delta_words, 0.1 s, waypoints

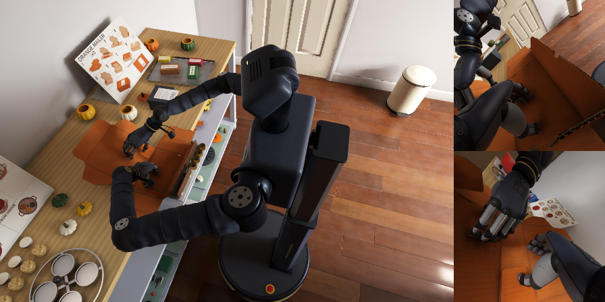R -439 1046 757, -37 93 -7, -64 -31 -71, 54, tips 15 13 124, 21 81 125, 4 82 125, -12 82 122, -28 84 109. L -367 1084 640, -1 100 1, -31 1 -95, 55, tips 15 -13 124, 21 -83 125, 4 -82 125, -12 -82 122, -27 -84 109. Base. Camera 1951, -3 81 59, 100 3 0

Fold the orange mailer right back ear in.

R right 11 up 3 away 7 ccw 1 close 9t500505500i500495500m500495500r500495500l500495500 L right 1 down 13 near 1 tipaway 0 close 15t499493500i500502500m500500500r500500500l500500500 B500500500
